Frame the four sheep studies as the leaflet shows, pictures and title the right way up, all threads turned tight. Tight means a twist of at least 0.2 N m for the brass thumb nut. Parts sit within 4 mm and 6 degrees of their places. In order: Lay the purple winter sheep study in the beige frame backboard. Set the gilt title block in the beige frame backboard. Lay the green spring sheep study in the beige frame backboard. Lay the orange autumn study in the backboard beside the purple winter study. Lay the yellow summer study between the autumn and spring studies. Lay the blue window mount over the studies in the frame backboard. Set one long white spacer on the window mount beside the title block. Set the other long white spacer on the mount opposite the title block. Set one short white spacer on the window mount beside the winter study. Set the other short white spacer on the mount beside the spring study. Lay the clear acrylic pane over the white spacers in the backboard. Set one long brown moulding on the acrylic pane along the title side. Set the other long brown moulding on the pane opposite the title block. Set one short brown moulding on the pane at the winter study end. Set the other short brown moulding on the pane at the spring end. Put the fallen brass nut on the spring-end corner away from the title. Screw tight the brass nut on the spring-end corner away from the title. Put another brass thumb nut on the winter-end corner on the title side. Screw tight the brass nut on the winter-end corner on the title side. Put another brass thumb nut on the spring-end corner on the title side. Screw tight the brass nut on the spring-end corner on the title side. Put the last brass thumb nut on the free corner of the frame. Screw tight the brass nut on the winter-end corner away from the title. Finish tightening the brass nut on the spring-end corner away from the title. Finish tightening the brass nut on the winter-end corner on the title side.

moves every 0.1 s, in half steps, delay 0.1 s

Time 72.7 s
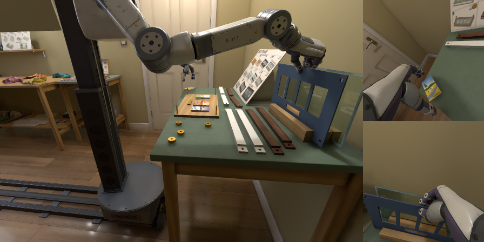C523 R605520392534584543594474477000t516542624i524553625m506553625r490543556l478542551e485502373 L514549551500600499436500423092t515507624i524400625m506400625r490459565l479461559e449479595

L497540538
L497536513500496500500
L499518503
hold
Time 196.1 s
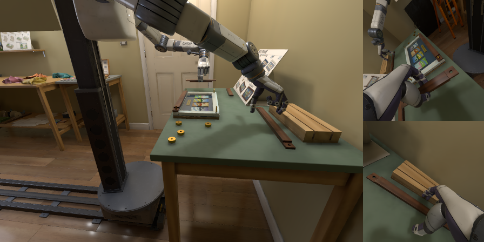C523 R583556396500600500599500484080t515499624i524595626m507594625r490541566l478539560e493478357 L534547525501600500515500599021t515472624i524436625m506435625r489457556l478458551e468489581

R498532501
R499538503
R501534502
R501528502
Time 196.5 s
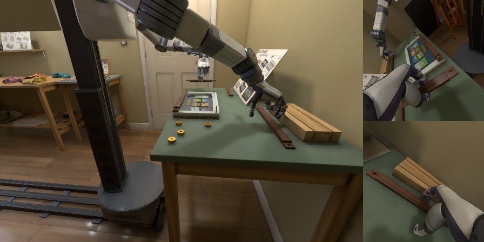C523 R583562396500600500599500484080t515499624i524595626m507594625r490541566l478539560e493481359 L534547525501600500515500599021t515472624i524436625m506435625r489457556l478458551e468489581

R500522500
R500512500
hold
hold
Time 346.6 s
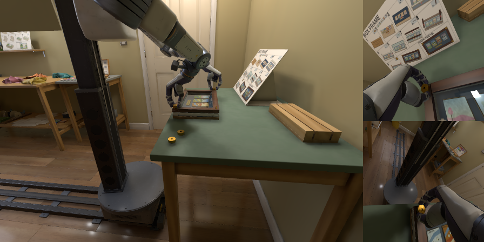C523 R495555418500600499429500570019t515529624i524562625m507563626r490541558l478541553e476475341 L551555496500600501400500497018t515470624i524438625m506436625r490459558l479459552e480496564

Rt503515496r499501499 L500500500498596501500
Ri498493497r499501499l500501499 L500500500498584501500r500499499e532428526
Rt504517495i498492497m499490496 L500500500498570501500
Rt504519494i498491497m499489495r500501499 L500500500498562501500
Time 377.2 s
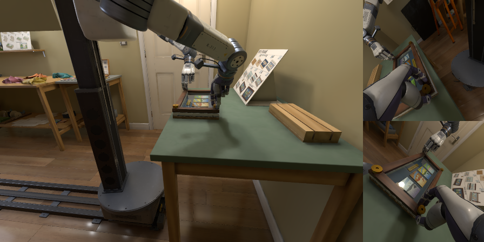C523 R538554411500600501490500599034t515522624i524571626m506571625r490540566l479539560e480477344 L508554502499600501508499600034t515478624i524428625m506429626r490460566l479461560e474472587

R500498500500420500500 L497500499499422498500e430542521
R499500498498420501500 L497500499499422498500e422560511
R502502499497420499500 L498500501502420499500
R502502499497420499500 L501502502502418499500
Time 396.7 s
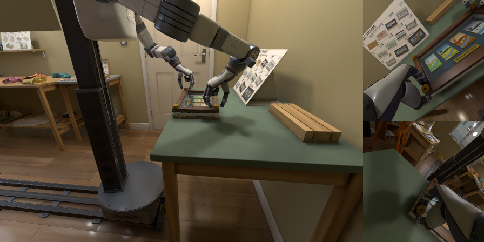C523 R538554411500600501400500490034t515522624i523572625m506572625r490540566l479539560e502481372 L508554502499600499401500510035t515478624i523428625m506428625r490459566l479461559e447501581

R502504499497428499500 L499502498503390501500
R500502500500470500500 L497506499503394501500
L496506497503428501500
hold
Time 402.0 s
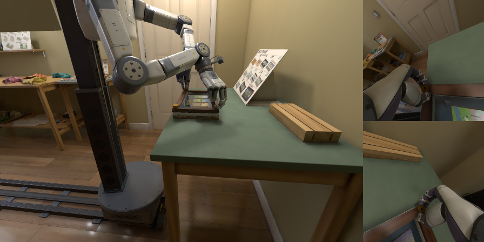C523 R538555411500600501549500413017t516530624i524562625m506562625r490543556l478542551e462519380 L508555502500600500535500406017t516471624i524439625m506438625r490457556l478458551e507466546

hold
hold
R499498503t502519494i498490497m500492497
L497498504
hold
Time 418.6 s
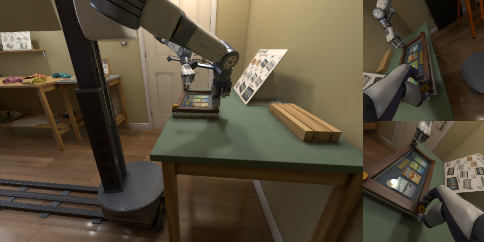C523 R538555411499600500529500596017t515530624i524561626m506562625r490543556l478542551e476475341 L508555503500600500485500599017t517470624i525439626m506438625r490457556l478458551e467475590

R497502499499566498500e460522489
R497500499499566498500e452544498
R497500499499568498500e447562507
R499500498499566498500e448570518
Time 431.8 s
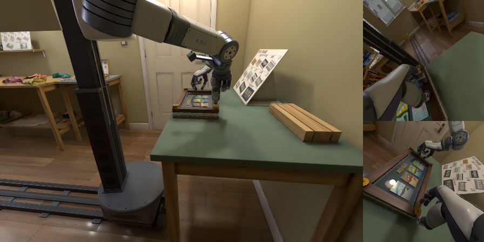C523 R538548411500600501522499598032t515523625i523570626m506571625r490540566l479539560e472480341 L529556499498600501599502485022t516468622i524430624m506432624r490459564l479461558e504476543

Lt498515503i500497502
R504502500 Lt498516503m500496502
Lt498517503
R504510500498500501500 Lt498516502m500496501
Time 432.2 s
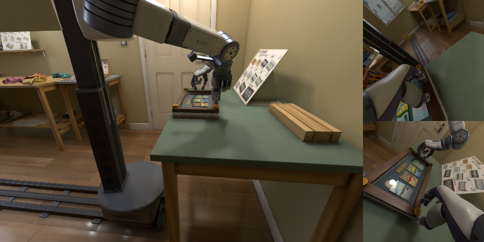C523 R538548411500600501522499598032t515523625i523570626m506571625r490540566l479539560e472480341 L529556499499600501599501485027t516472624i524431625m506430625r490460566l479461560e504476543

R505524502 Lt498517502i501496501m500496501
R505534502 Lt498517501m500496501
R505534502 Lt498517501
R505524502 Lt497518501i500495501
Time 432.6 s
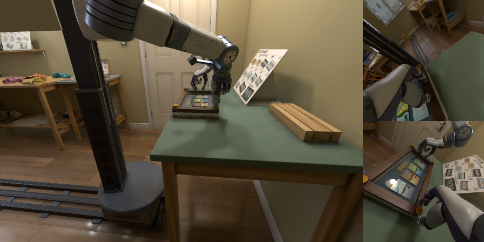C523 R538552411500600500522500598032t515523625i523570626m506571625r490540566l479539560e472482342 L529555499500600500599500485030t516474624i524431626m506429625r490460566l479461560e504475544

R504512500499500498500
hold
Lt498513501
R505502502
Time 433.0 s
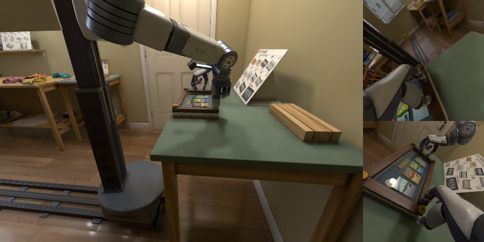C523 R538555411501600500522500598032t515523625i523570626m506571625r490540566l479539560e472483343 L529555499500600500599500485035t515479625i524430626m506428625r490460566l479461560e504475544

Li500495501
Lt498511501
R506502503 Lt498510500i500495500
Lt498509500m500499500
Li500495500
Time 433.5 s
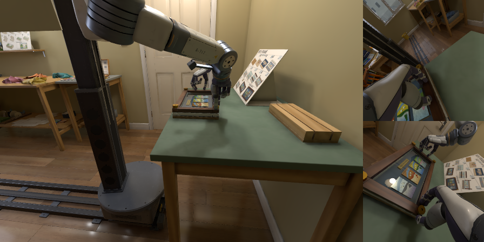C523 R538555412501600500522500598032t515523625i523570626m506571625r490540566l479539560e472483343 L530555499500600500599500485037t515481625i524429625m506428625r490460566l479461560e504475544

Lt499507501
hold
Rt500499500i501501500m500501500 Lt499506501m501500501
R504502500501494502500 Lt499505501
R504502500499484503500 Li500496501m500501501
R504500500499456503500 Lt499504501
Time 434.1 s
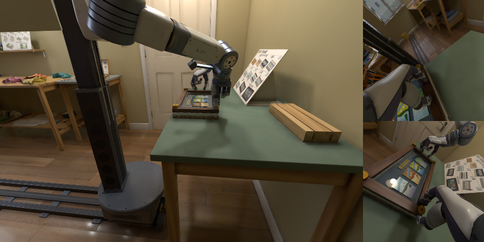C523 R538555411501600500519500598034t515522625i524571626m506571625r490540566l479539560e473483343 L530556499501600500599499485038t515480625i524428625m507427625r490460566l479461560e504475544

R505498502501428502500 Lm500502501
R507500501501414502500e560506546 Lt498503501
R505502502500412500500 Lt498502501i500497501
R505504502498412501500
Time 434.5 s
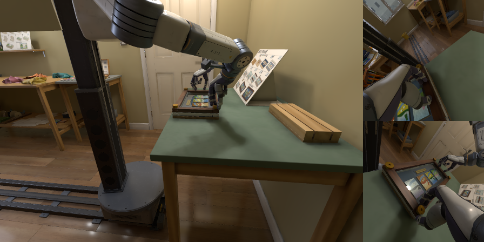C523 R538554411500600500468500595034t515522625i524571626m506572625r490540566l479539560e481485350 L530555499501600500599499485038t515480625i524428625m507428625r490460566l479461560e504475544

R504508500498418501500 Lt498501500m500503501
R504506500499448503500
R504504500499480503500 Lt498500500i501498501
R504504500
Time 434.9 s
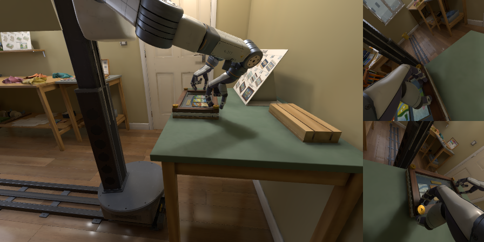C523 R538555412500600501428499569034t515522625i524571626m506572625r490540566l479539560e491485360 L530555499500600500599500485037t515480625i524428626m507428626r490460566l479461560e504475544

Lt498499500m500504500
Lt498498500i500498500
Lt498497500m499504500
hold
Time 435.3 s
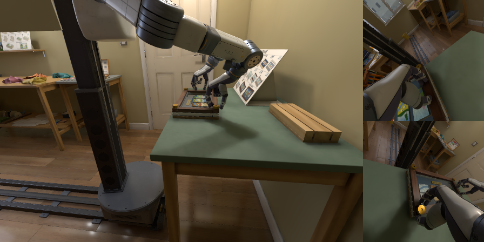C523 R538555411500600500428500569034t515522625i524571626m506572625r490540566l479539560e492485360 L530555499500600500599500485036t515480625i524428626m507431626r490460566l479461560e504476544

R503504501 Lt498497499m499501500
Li501500500m499500500
Lt498496499m500499500
Li501501501
hold
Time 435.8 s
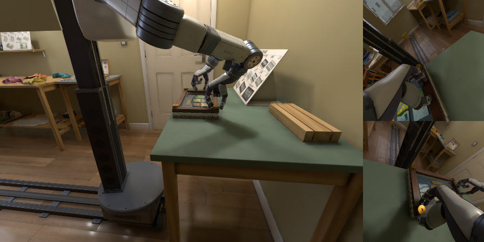C523 R538555411500600500428500569034t515522625i524571626m506572625r490540566l479539560e492485360 L530556499500600500599500485035t515479624i524427625m506431625r490460566l479461560e504476544

Rt500506500i500494500m500495500 Lt498495500i500502501m500498501
Li500502500
Rt500506500i499494500m500495500 Lt498494500i500502500m500498500
Rt500505500i499494500m500495500
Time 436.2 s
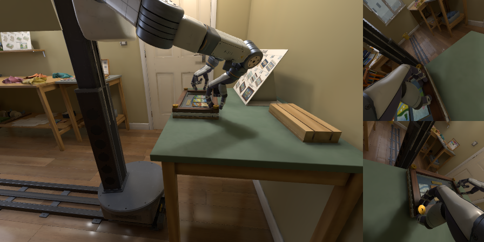C523 R538555411500600500428500569026t515526625i524567626m506568625r490540566l479539560e492485360 L530555499500600500599500486035t515479625i524428626m506430625r490460566l479461560e504476544

Rt500500499i500494500m500495500 Li500503500
Ri500494500m500495500 Lt499494499i500504500
Rt500503499i500498499m500499499
Rt501516497i499494498m500496498r500500499l500500499 Lt499493499
Rt503527492i498489496m499491496r500500497l501500497 Li500504500
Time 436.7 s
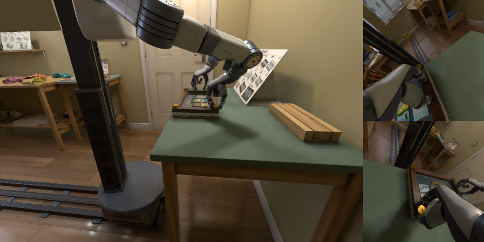C523 R538555412500600500428500569021t515526624i524562626m506563626r490540566l479539560e492485360 L530555499500600500599500485036t515479625i524428626m506429625r490460566l479461560e504476544

Rt504533487i497484494m499486494 Li499505500
R504502503500516500500r500500497 Lt499492499
R503502501500546500500i497482494m500486494r500500497l501500498 Li499506499
R501502502500570500500t503530488i497482493l500500498e455496451
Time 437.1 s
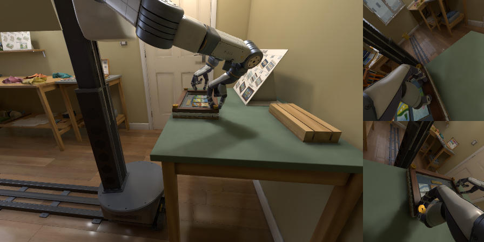C523 R538555411500600500431500572017t515530624i524562626m506562625r490540563l479539557e491486359 L530555499500600500599500485036t515479625i524427626m506429625r490460566l479461560e504476544

R503502501500578500500r500500497l500500498 Lt499492499
R504502503500578500500t506531487i497484493r500500497l500500498 Li500507499
R505504502500578500500
R505502502500578500500t510531487i497485494m499485493r500501498l500501498 Lt500492499
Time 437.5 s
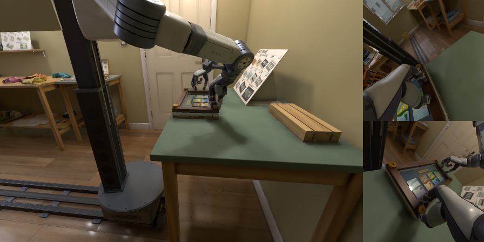C523 R538555411500600500478500598016t511530624i524560625m506563625r491540559l479539554e481485350 L530555499500600500599500485034t514477624i524428626m506429625r490460566l479461560e504475544

R504502500500578500500 Lm501500500
R505502502500560500500 Li499506499
R505502502502530499500t511531487r499501498l500501499 Lt500494499
hold
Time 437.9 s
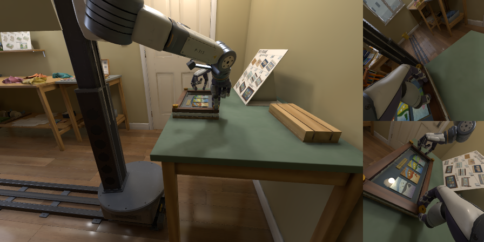C523 R538555411500600500530500595016t511531624i525559625m506563625r491541558l479540553e471483342 L530556499500600500599500485032t514476624i524429625m507429625r490460566l479461560e504475544

Rt512531487r499501499l500501499
Lt500496499i500501500
R504502500498516501500 Li500499501m499502501
R504502500498544501500t512531487i495484494r500501499 Lt501497500
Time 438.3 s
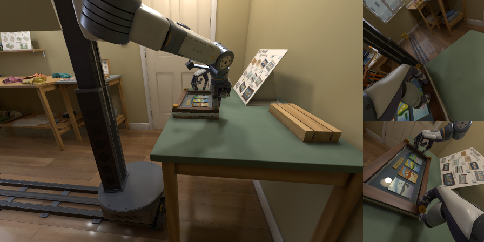C523 R538555411500600500533499594016t512531624i525560625m506563625r490542556l478541551e471482342 L530556499501600500599499485029t514475624i523434624m507428625r490460566l479461560e504475544

R503504501498562501500 Li500497501
R503504501501568502500 Lt501497500i500496501
R504502500501554502500 Li501495501
R506502499500528500500t515531487 Lt501498500i501494501m500501501
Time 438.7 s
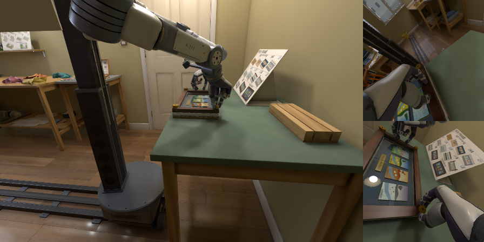C523 R538555412500600500566500575016t510531624i524560626m506564625r490543556l478542551e466482340 L530556499500600500599500485029t514476624i523435625m506429625r490460566l479461560e504475544

Li501493501
Li501492501
Lt502499501i501491502
R504502500498518501500t517531487i497483493m499483492 Li501492501m499501502
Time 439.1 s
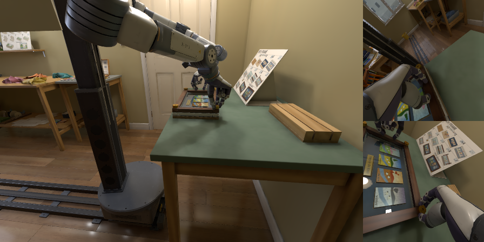C523 R538555412500600500574500567016t510531624i524560626m506564625r490543556l478542551e465483340 L530556499500600500599500485030t514475624i523432625m506429625r490460566l479461560e504475544

R504504500498546501500 Lt502500501i501492501
R505502497500552500500 Li501492501
R505502497500532500500e491514505 Lt502501501
Rt508529487
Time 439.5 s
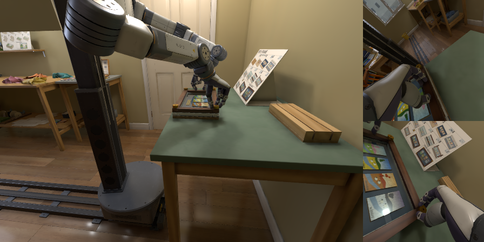C523 R537555413500600501589499546006t525539622i524557625m506564625r490543556l478542551e462488341 L530555499500600499599500485032t514476624i524428625m506430625r490460566l479461560e504475544

Rt492512495m500485494 Lm500500501
Ri498489496 Lt503502501i500497501
R503496492498500501500t492507497i499491497m500490496r500500501
R503484494t492493502i500501499m499499498r500499504l500500502 Lt504503500i500498500
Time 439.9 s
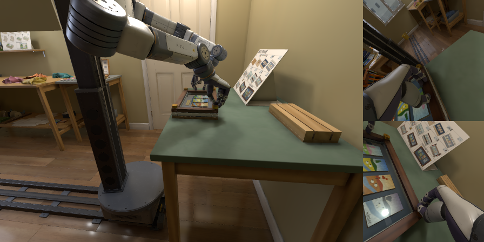C523 R538555413500600501590499544000t528551618i523555624m507559624r490543556l478542551e462488341 L530555499500600499599500485032t514475625i524427626m506430626r490460566l479461560e504475544

R504474498t490477506i501512501m500509500r500498508l501497505 Li500498500m501500500
R502472504t489473506i501515500m500514501r500499505l501498504 Li500499500
R504478507i501513501m500513502l500499503
Rr500500502l500500502 Lt504503501i499499501m500499501
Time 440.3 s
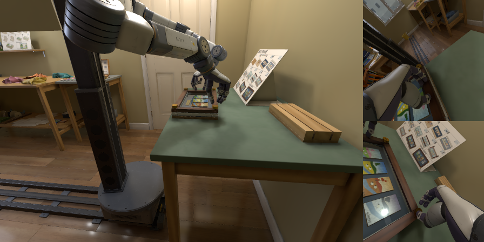C523 R538550412500600500590500544024t517529624i524568625m507568625r490541562l479539556e463486340 L530556499500600500599500485033t514476624i524427625m507430625r490460566l479461560e504476544

Li499500501
Rr500500502l501500502
Rr500500502 Lt505503501m500498501
R502502499m500499500l500500502 Li499500501
R499500494 Lt505504501
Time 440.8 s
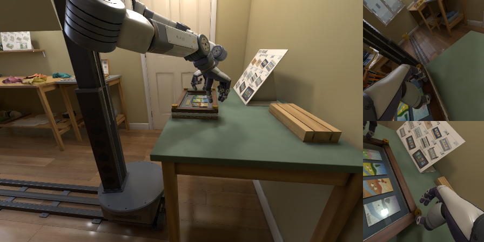C523 R538549413500600500590500544034t516523624i524571625m506572625r490541564l479539558e463486340 L530555499500600500599500485032t514476624i524428626m506430625r490460566l479461560e504476544

R500500491r500499501l500500501 Li499501501
Li499501500m500497501
Lm500497500
hold
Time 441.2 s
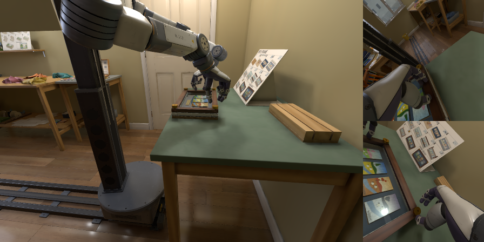C523 R537548411500600500590500544033t516523624i524571625m506571625r490540566l478539559e462484339 L530555499499600500599501485033t515477624i524429626m506430626r490460566l479461560e504476543

Lt505503501
R504510503
R504526500 Li499501500
R504534500 Li499502500
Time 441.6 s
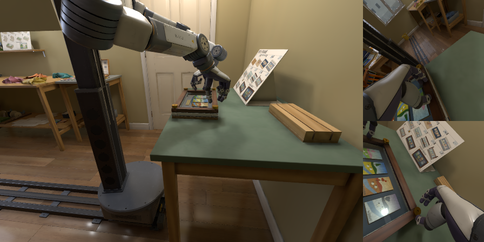C523 R537549411500600500590500544033t516523624i524571625m506571625r490540566l478539559e462485339 L530555499500600500599500485034t515477624i524428626m506428625r490460566l479461560e504476544

R504532500
R503524501 Lt506504501
Lm500500501
R505504502 Li498502499
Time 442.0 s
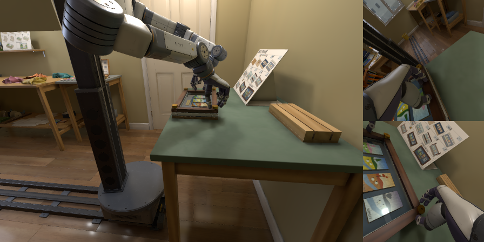C523 R537555411500600500590500544033t516523624i524571625m506571625r490540566l478539559e461487341 L530555499500600500599500485034t515477624i524428626m506428625r490460566l479461560e504475544

Li498503499
hold
Li501500500
Li501499501
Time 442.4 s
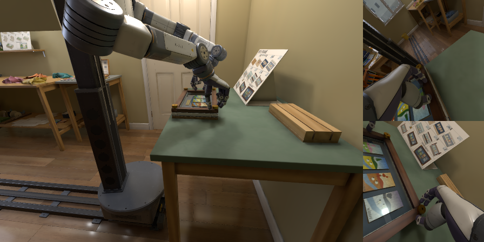C523 R537555411500600500590500544033t516523624i524571625m506571625r490540566l478539559e461487341 L529556499500600500599500484033t515477624i522431625m507428625r490460566l479461560e504475544

R505502502 Lm500501501
hold
R505502502 Li501498500m499501500
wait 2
Rt499504500i500496500m500496500 Lt504504501i500498501
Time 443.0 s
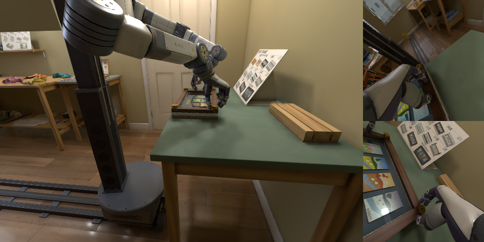C523 R537555411500600500590500544033t516523624i524571625m506571625r490540566l478539559e462487341 L530556498501600499599499485032t516477624i524430625m506429625r490460566l479461560e504476544

Li500498501
Ri500496500m500495500 Lt503505501
Rt500503500i500496500m500495500
Rt500503500i500496500 Li500497501m500500501
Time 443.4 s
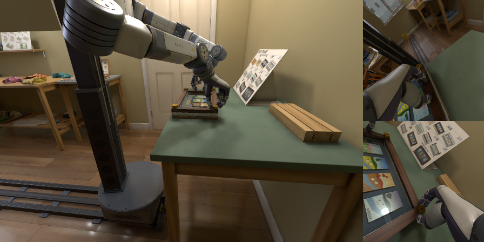C523 R537555411500600500590500544025t515526624i524567625m506566625r490540566l478539559e462487341 L530556498500600500599499485032t516477624i524430625m506429625r490460566l479461560e504476544

Rt500503500i500496500m500495500
Rt500504500i500495500m500501500 Lt503505501
Rt500499500i499500500m500499500 Lt502505501
Rt501511497i499495498m500494497r500500499l500500499
Rt502520494i498491497m500489496r500500497l501500497 Li501496501m501500501
R505502502501506502500t502521493i499490497
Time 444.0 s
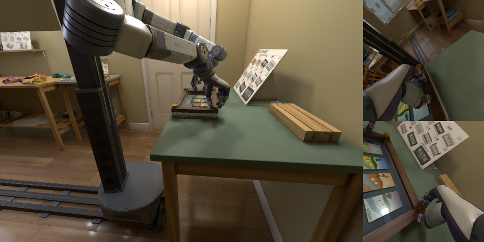C523 R537555411500600500590500544019t515529624i524563625m506563625r490540566l478539559e462487341 L530556498500600500599500485032t516477624i524430625m506429625r490460566l479461560e504476544

R505502502501520502500i499490497m499489496r500500497 Lt502506501
R505502502500530500500t502520493r500500497l501500498 Lt501506501
R505500502498534501500t503522493i498490497l501500498 Li500495501
R505502502498534501500m500488495r500500497l500500498
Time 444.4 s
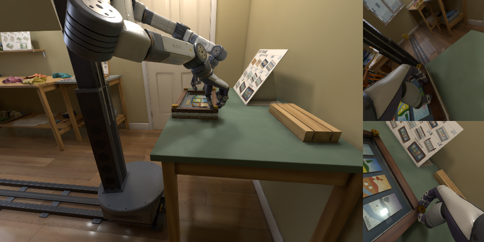C523 R537555411500600501595500530017t513530624i524562625m506563625r490540562l479539556e460490342 L530556498500600500599500485032t516477624i524430625m506430625r490460566l479461560e504476544

R505502502498534501500t506524491i497489496m500487494r500500497l500500498
R505502502498534501500t507528489i497488495m499485493l500500498 Lt500506501
R504502500500534500500t509529488i497488495r500501497l500501498 Li500494501
R506502499500534500500m499484493 Lm500499501
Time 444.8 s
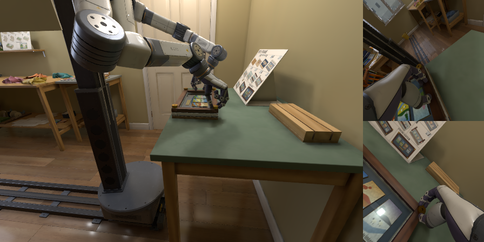C523 R537555411500600501600500506016t509531623i524560624m506563625r490540559l479539553e459496346 L530556498500600500599500485032t516477624i524430625m506430625r490460566l479461560e504476544

R506502499498534501500t513529488l500501499
R506500499498528501500
Ri498486495r500501499l500501499
Li501493501
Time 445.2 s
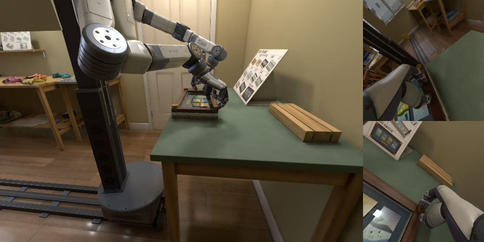C523 R537555411500600501599500485015t509531623i524562625m506561625r490541557l478541552e458502351 L530556498500600500599500485032t516477624i523430625m506430625r490460566l479461560e504476544

Rt514528489r499502499l500501499 Lt500507501m500498501
hold
Rt508515496i498493498m500493497 L501514506
Rt499500500i499500500m500501500r501499500 L501490506
Rt500498500i500502500m500502500 L505466506501490502500e504478516
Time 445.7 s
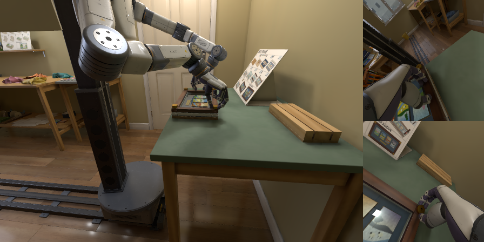C523 R537555411500600500599500484016t509530624i525562625m506561625r490542556l478542551e458502351 L530555499500600500599500485037t515479625i524427626m506429626r490460566l479461560e504476544

Rt500497499i500505500m500505500 L513450500500474500500t500499500i500502500m500500499
R499488503t503494499i500509500m500509500r500499502l500499501 L519460497500460500500t500495499i499505499m500501499
R499468503t507495500i500507500r500499504l501498505e510486493 L525482496500450500500
R481462503t507496501i499504501r499499507l500499504 L527498495500446500500
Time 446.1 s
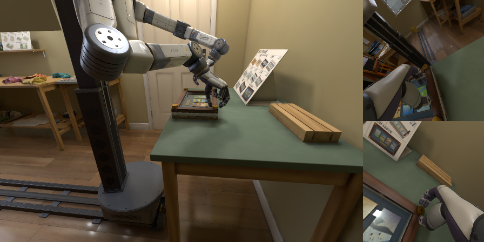C523 R538553411500600500599500484028t509524623i524568625m506568625r491541557l478541551e459502351 L533547499500600500600500507037t515480625i524427626m506429625r490460566l479461560e504472548

R448474509t504499501l500500504 L529504496500446500500i500501500
R421492512l500499504 L528502497500444500500
R410502513r500500502l501499504 L527502495499444498500
R422512511r500500502l501499503 L526502493499444498500e492504520
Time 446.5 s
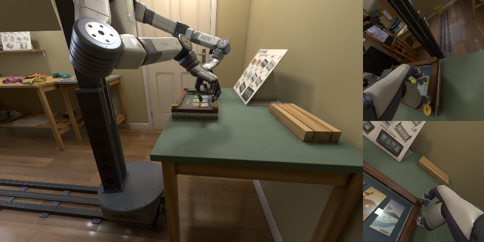C523 R526548413500600500599500484033t514522624i524570626m506571625r490540563l478540557e455499348 L539547498499600500589501546034t516478624i524429625m506429625r490460566l479461560e502474550

R448526509r500500502 L528502497500444500500e490500523
R475534504 L529502496500444500500e488502524
R492532502 L529504496499444498500e487502527
R498526501 L529504496499444498500e486506525
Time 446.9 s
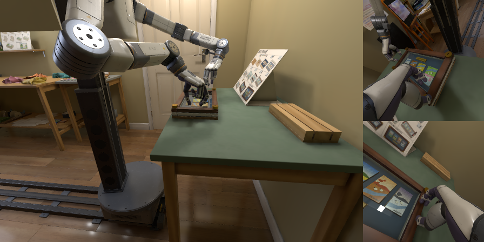C523 R516553414500600500599500484033t514522624i524570626m506571625r490540565l479539559e448500346 L545548497499600500562500578034t515478624i524429625m506429625r490460566l479461560e500474555

R500520500 L527502495499446498500e484506526
R500518500 L522504495499452498500e487504523
R497522499t501501500i500501500 L519506497500464500500
R497526499i501502500 L512508498500478500500
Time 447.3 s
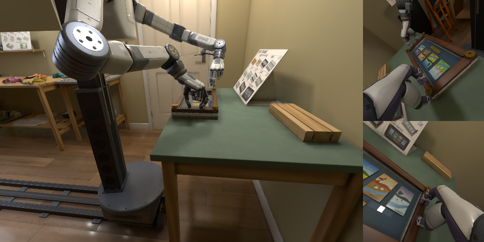C523 R517556415501600501599499484033t514522624i523570625m506571625r490540566l479539559e448501347 L550548496500600500529500596034t515478624i524429625m506429625r490460566l479461560e497475560

L508506498500490500500
Rt501502500i501499500m500499500
Rt502507500i500496500m500497500r500501498l500500498
Rt502513498i499493499m500494499r500500497
Rt502516497i499493499m500494498l501500497 L504510498
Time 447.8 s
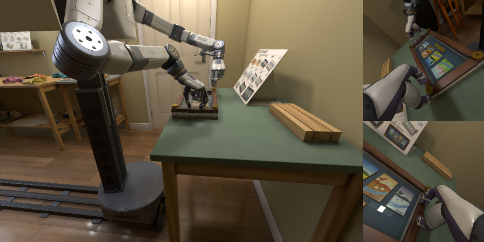C523 R517556415500600501599500484033t514522624i523570625m506570625r490540565l479539559e448501347 L551549496499600500522500598034t515478624i524429625m506429625r490460566l479461560e497475561

Rt502514498i500494499m500496499r500500497 L504524498499500498500
Rt503509499i500499500m500501500r500500497l501501498 L504532498
R503524496498502501500t502504500i500502500m500503501l500500498 L504532500
Rt502500501i500503501m500504501r500500497l500500498 L505522497
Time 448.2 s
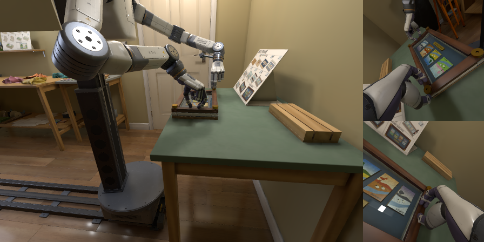C523 R516556415500600501599500485020t514529623i523565624m506564623r490540561l479539556e448501347 L551553496500600500522500598034t515478624i524429625m506429625r490460566l479461560e496478560

Rt502498501i501504501r500501498l500501498 L504512498
Rt502497501m500503501r500502499l500501499
Rr500501501l500500501
Rt502496501i501505501r500500502
Rm500503501r500500503l500499503 L504502498503496501500
